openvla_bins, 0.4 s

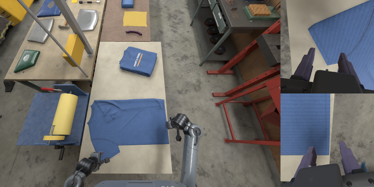R 220 228 785, 1 37 93, 98 -21 7, 52. L -274 448 761, 4 33 94, 2 -94 33, 52. Base. Head 0 69. Camera 980, 0 -36 -93

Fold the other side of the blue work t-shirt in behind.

128 128 128 128 128 128 140 113 144 119 123 121 127 141 128 128 128 128 128
